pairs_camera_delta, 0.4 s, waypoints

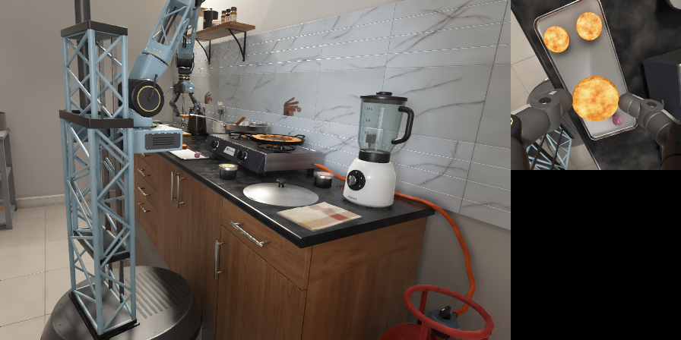R -392 -315 1765, -4 97 24, 99 0 16, 49, tips 0 -37 176, 30 103 173, 0 35 178, -30 103 172. Base. Camera 1157, 7 -97 -23

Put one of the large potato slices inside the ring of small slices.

position x=+136 y=-48 z=-62 rotation rx=+0.2 ry=-6.3 rz=-2.8 grip=-15 thumb thumb_x=+0 thumb_y=+4 thumb_z=-1 index index_x=+0 index_y=+0 index_z=+0 middle middle_x=+0 middle_y=-6 middle_z=-1 ring ring_x=+0 ring_y=+0 ring_z=+0
